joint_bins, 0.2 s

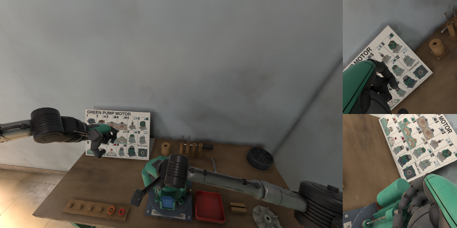R joints 52 23 -80 118 29 -74 45, 335 98 211, 0 -1 -100, 71 70 -1, 3, tips 19 34 105, 18 59 108, 7 45 76, -10 41 69, -21 39 62. L joints 17 99 -24 137 63 -49 48, 388 281 317, 1 -1 -100, -99 15 -1, 21, tips 17 -22 106, 17 -72 107, 7 -43 74, -10 -40 66, -21 -39 60. Torso joints 376. Base. Camera 98 10 692, 82 9 -57, 11 -99 0

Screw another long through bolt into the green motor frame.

128 128 128 128 128 128 128 13 124 128 128 132 128 128 128 128 128 128 128 128 128 128 128 128 128 128 128 128 128 128 57 128 128 128 128 128 128 128 128 128 128 128 128 128 128 128 128 128 128 128
